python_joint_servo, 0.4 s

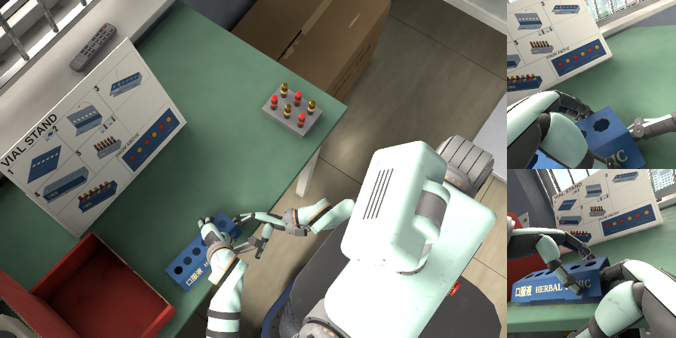R joints 2 15 -45 109 3 -24 90, 351 68 17, 10 92 -38, 100 -10 2, 81, tips 13 -11 103, 18 88 105, 4 90 105. L joints 18 37 -38 126 33 -75 87, 410 86 33, 5 -43 -90, -100 1 -6, 64, tips 13 -1 105, 18 -77 106, 4 -77 105. Torso joints 211. Base. Camera 121 333 1367, 23 -30 -93, -77 -63 1
right.servo_j([0.039, 0.269, -0.791, 1.911, 0.052, -0.415, 1.570])
right.gripper.move(0.081)
right.move_thumb(0.013, -0.011, 0.103)
right.move_index(0.018, 0.088, 0.105)
right.move_middle(0.004, 0.090, 0.105)
left.servo_j([0.310, 0.638, -0.664, 2.199, 0.584, -1.308, 1.512])
left.gripper.move(0.064)
left.move_thumb(0.013, -0.001, 0.105)
left.move_index(0.018, -0.077, 0.106)
left.move_middle(0.004, -0.077, 0.105)
torso.move(0.211)
base.move(0.000, 0.000, 0.000)

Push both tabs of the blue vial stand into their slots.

right.servo_j([0.047, 0.269, -0.795, 1.899, 0.076, -0.441, 1.584])
right.move_thumb(0.013, -0.010, 0.103)
right.move_index(0.018, 0.089, 0.104)
right.move_middle(-0.007, 0.085, 0.105)
left.servo_j([0.307, 0.640, -0.663, 2.203, 0.582, -1.307, 1.512])
left.gripper.move(0.045)
left.move_thumb(0.012, -0.010, 0.105)
left.move_index(0.018, -0.070, 0.106)
left.move_middle(0.004, -0.073, 0.105)
